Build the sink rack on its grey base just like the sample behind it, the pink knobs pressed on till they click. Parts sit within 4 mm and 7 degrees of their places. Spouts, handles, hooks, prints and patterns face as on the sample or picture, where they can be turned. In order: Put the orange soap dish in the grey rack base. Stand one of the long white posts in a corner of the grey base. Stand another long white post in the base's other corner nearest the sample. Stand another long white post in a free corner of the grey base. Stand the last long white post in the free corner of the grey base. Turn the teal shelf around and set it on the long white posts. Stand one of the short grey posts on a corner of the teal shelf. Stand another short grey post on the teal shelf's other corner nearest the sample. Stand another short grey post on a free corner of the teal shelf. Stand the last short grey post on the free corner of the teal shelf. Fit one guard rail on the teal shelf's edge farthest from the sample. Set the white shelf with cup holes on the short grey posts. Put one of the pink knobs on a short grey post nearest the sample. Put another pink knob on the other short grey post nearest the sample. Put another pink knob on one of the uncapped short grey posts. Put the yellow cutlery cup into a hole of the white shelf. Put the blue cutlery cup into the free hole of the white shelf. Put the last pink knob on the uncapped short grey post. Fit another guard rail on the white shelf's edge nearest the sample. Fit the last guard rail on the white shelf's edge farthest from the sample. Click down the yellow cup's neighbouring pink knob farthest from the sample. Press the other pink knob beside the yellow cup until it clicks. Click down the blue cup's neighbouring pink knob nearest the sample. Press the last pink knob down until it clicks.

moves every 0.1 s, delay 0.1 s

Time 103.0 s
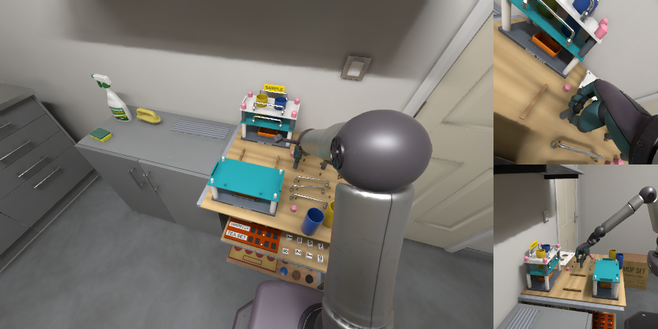C549 R549650389501600504528496596010t515532624i524557625m506558625r490540562l479540556e538545291

R440465491t502523491r500500497l500500498
R437466490
R435468490i497488495m500489495r500501497l500501498
R435468490
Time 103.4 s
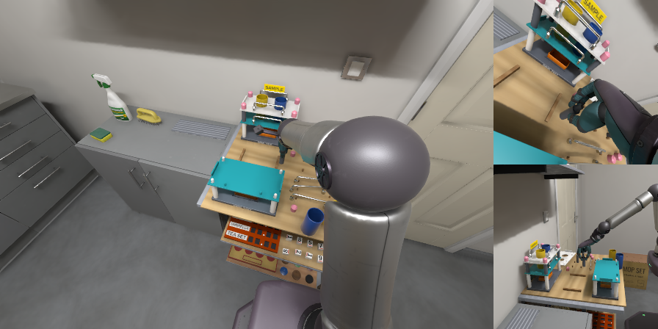C548 R531639387501600504528496596011t515532624i524557625m506558625r490540559l479540554e530541283

R434468490t502522492l500501498
R434468490r499501499
R434468490
R434468490
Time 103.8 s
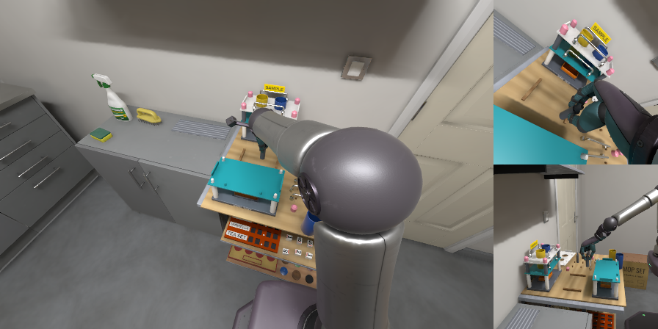C548 R511629384501600504528496596011t515532624i524557625m506558625r490541557l478541551e524540277

R434468490t502523491r500502499l500501499
R434469490
R437472490500500499500
R442477490
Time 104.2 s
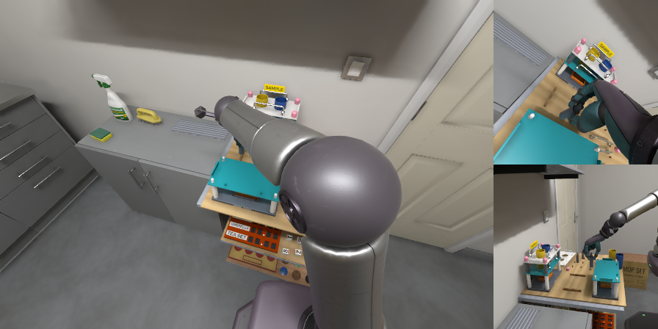C548 R490620382501600504528496596011t515532624i524557625m506558625r490543556l478542551e519541275

R455485492
R469494494
R483500496
R493504498
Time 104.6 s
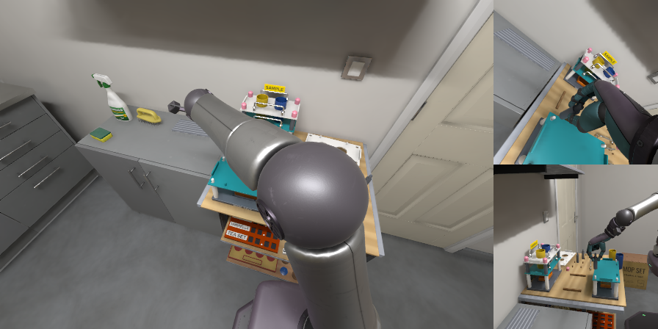C548 R476615380502600504528495596011t515532624i524557625m506558625r490543556l478542550e514543275

hold
hold
hold
hold
R500511498502500501500
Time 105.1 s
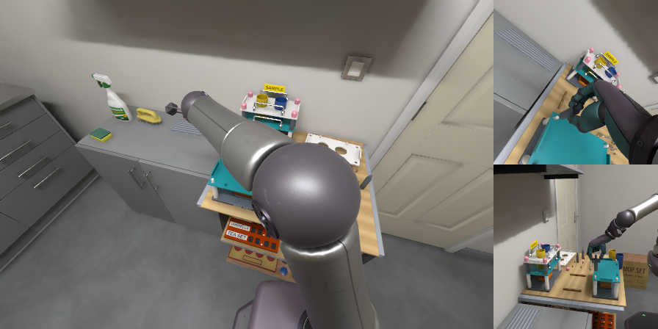C548 R475617379502600504528496596011t515532624i524557625m506558625r490543556l478542550e512543276

R500521498
R500523498503500500500
R501518499502500500500
R501512499
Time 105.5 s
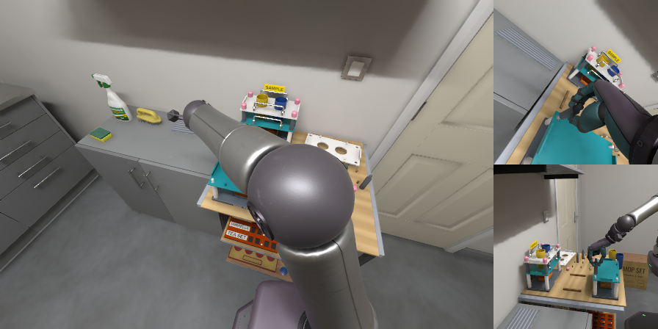C548 R475622379502600506528494596011t515532624i524557625m506558625r490543556l478542550e511544276

R501509499t503523491m499488494
R501508498
R501507498
R500505498
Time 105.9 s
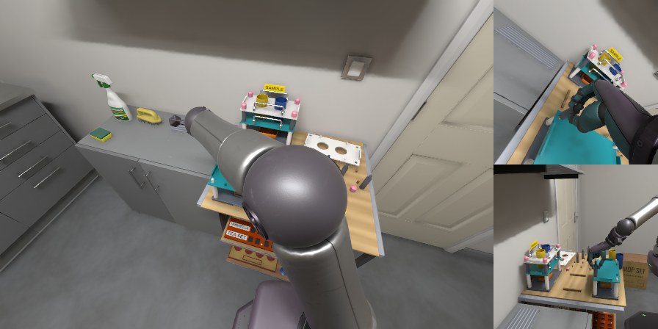C548 R475625379502600507528493596011t515532624i524557625m506558625r490543556l478542550e510544276

R500503499
Rt503527489i496485494m499486493
Rt504530487i496484493m499484492
Rt504532485i496483492m500484491
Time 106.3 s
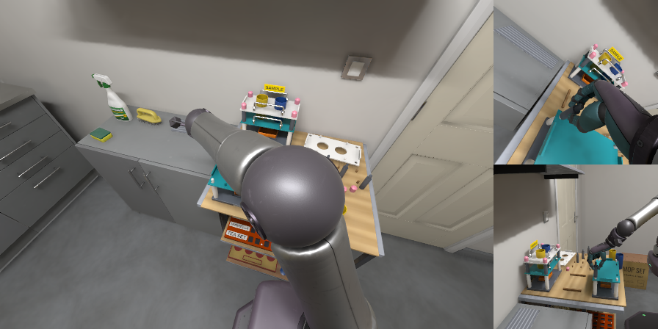C548 R475626380502600507528493596010t515532624i523557625m505558625r490543556l478542550e510545276

Ri497482492m501484491
hold
R501503498
R501506498500499501500t504531486i496484493m496484491
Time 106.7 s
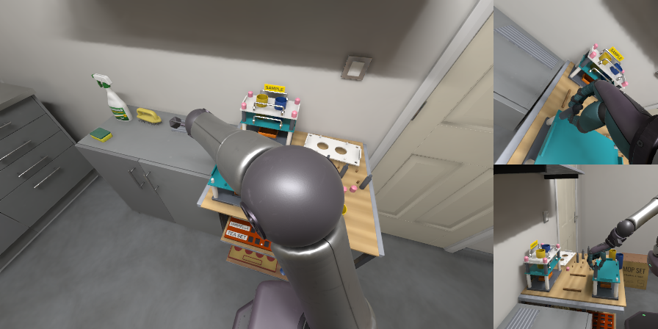C548 R475626380502600507528493596011t515532624i525557625m510559625r490543556l478542550e509545276

R501509498t505529488i496485494m495484492
R501511499t505528488i496486494
R501510499500500500500t506527489i496487494m498484492
Rm501486493
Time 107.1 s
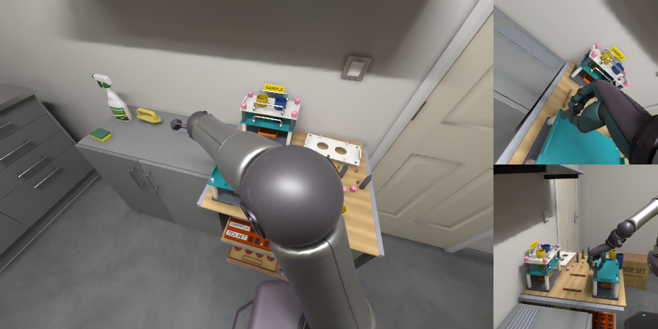C548 R475628380501600507527493596009t514532623i525555625m504558624r490543556l478542550e509545277

Rt505528488i496487494m500485492
R501504498
hold
Rt505531486i496484493m502485492
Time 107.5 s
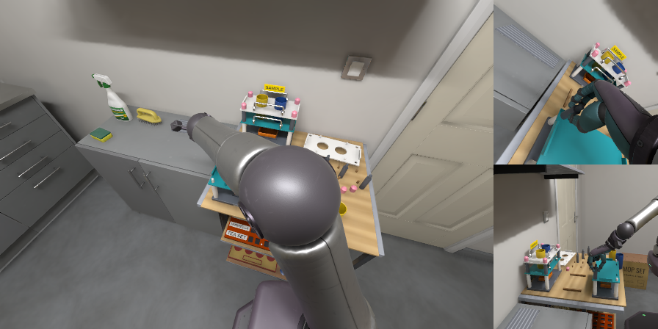C548 R475629380501600507527493596009t515533623i524556625m503557624r490543556l478542550e509545277

Rt504525490i497487495m502487494
R501501499t501509497i499496498m500496498
R501500499t499499500i500501500m498500500
R501499499t500497500i500503500m499503500
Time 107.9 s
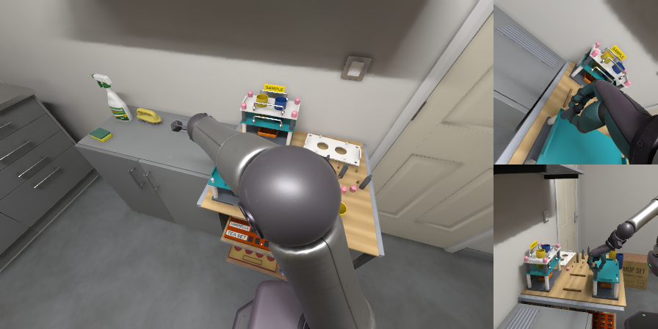C548 R475629379501600507527493596011t515532623i524557625m503558624r490543556l478542550e509545277

Rt500495500i500505500m499505500
R501498499t500484500i502520499m500519500r500498504l501498504
R501495499t500473501i499528501m501529501r500499503l501497504
R501489499i499526500m503524501r500498506l500499504
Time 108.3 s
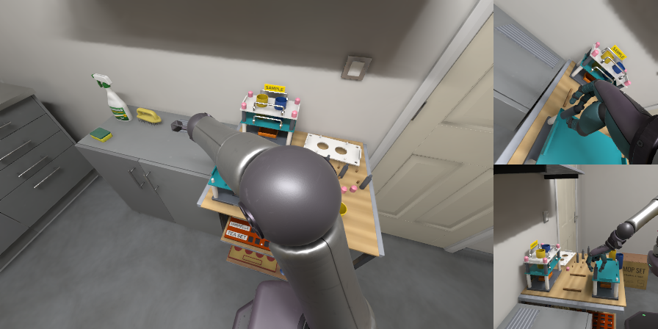C548 R475629379501600507527493596036t515520624i525571625m502572625r490542558l478541553e509545276

R502481499t500488500i498514500r500499504l500500502
R511474500m502504500r500500504l500500502
R523471501i500501500r500500502
R543480504r500500502l500500502
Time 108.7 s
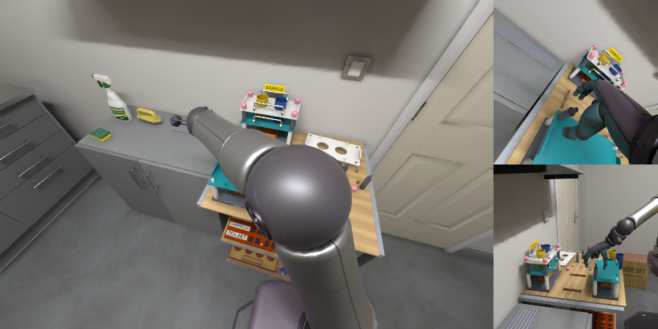C548 R476624379501600507527493596072t515503624i524591625m505590625r490541563l478540556e511544276

R558493506r500500502
R569505507499500500500r500500502l501500502
R573512508
R574515508m501500500r500499501
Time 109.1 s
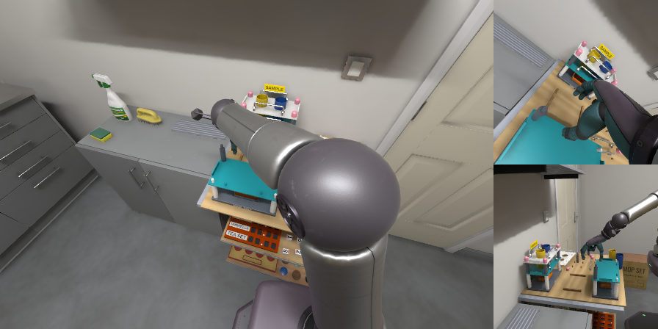C548 R493621382501600506527494596073t515503624i524591625m506590625r490541566l478540558e518541274

R575516508l500499501
R575516507
R575516507499500500500l500500501
R575516507
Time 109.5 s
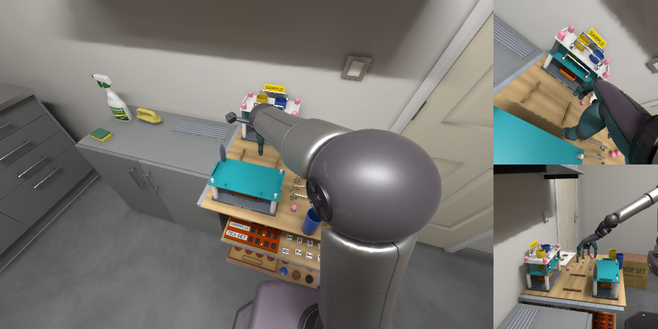C548 R516627385501600506527494596073t515503624i524591625m507590625r490540566l478539559e525539275

R575515508
R575516508
R575516508500501500500
R575516508
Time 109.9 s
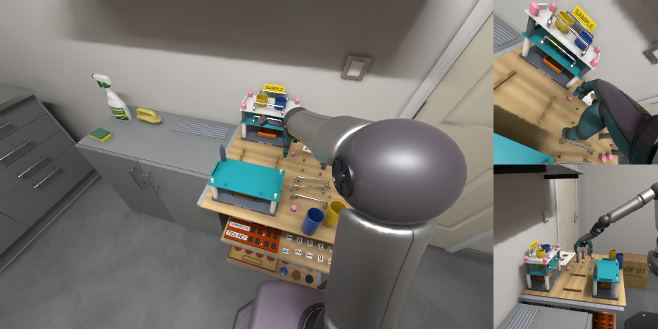C548 R539632388501600505527495596073t515503624i524591625m507590625r490540566l478539560e533539279

R575516508
R575515507499500500500
R574516507
R570517507
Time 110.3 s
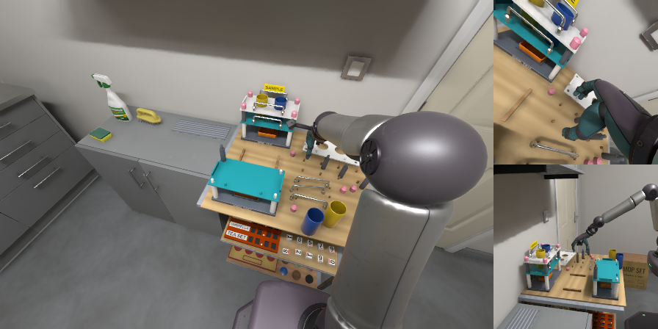C548 R562637391501600504528496596073t515503624i524591625m507590625r490540566l478539560e544541285

R564519506
R549518504
R533516502
R517511501
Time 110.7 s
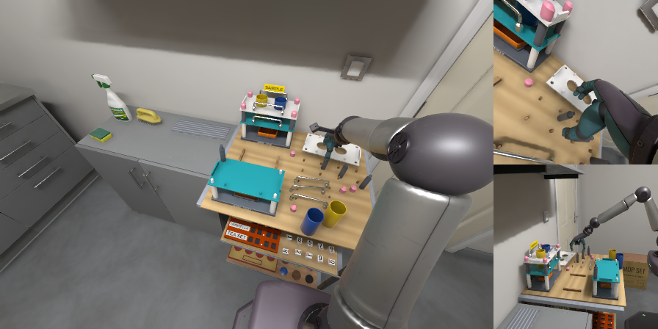C549 R581643393501600503528497596073t515503624i524591625m507590625r490540566l478539560e556545290

R507508500
R503505499
hold
hold
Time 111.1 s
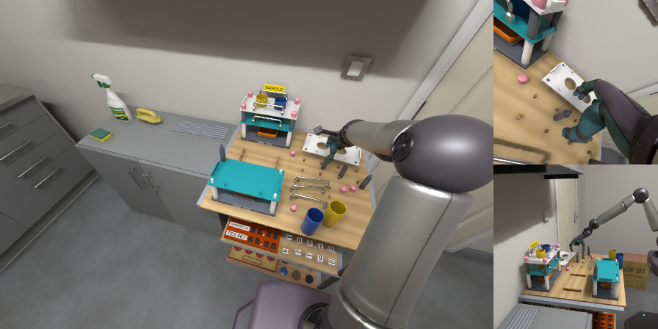C549 R584646393501600503528497596073t515503624i524591625m507590625r490540566l478539560e560547292

hold
R500499499
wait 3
R499499499
hold
hold
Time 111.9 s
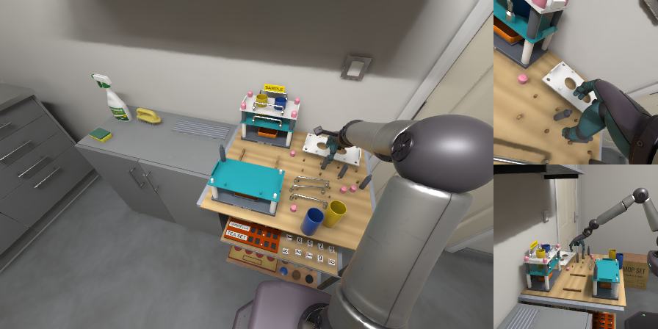C549 R584646393501600503528497596073t515503624i524591625m507590625r490540566l478539560e560547292

R500499499
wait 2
R501507498t500513500i500488500m500488500
R501515498
R501523497t500512500i500488500m500488500
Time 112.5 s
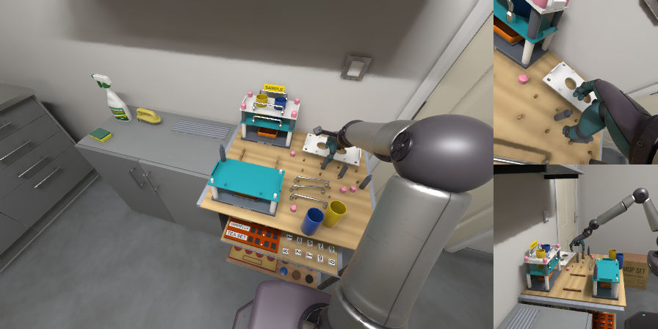C548 R583647393501600503528497596059t515510624i524584626m507584625r490540566l478539560e559547292

R501524498t500510500i500488500m500488500
R500522498t500509500i500488500m500488500
R500517499t500509500i500487500m500487500
R500511499t500510500i500487500m500487500
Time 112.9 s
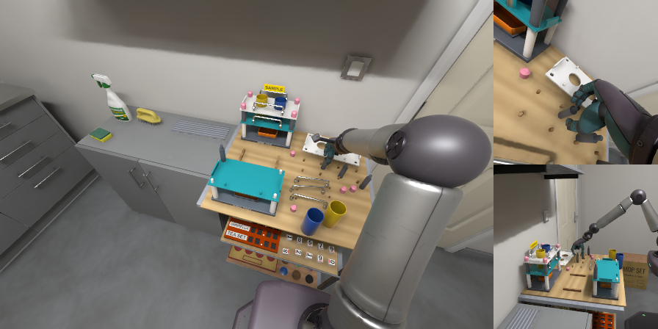C549 R584654393501600503528497596031t515522624i524568626m507568626r490540566l478539560e560549295

Rt500510500i500494500m500494500
R500502498500501500500t500510500i500495500m500495500
R500499499t501509497i499493498m499494497r500500499l500500499
R500494499t503523490i497485494m499485492r500500497l501500497
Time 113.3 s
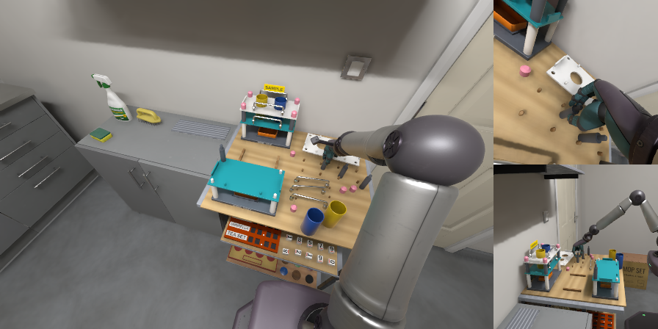C549 R584656393501600503528496596014t515531625i524560626m507560626r490540566l478539560e560550297

R499488499t505534483i496480491m498480489
R493477495t505534483i496482492m499482491r500500497l501501497
R484469490t505537481i496482491m496481489r500500497
R471463484t505535482m496481489r500500497l500500498
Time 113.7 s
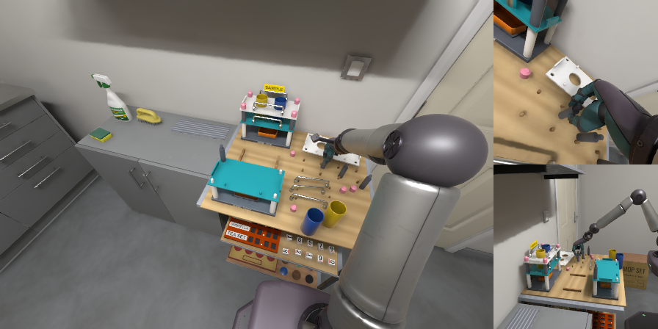C549 R583652392501600503529497596011t515532623i524557625m507558625r490540563l479540556e559549295

R460460478t505533484i496482492r500500497l500500498
R452461474t505531486i495485494m497482491r500500497l500500498
R448461472t505529487i495486494m498484491r500501497l500501498
R447463471501500500500t505528488m497484492l500501498
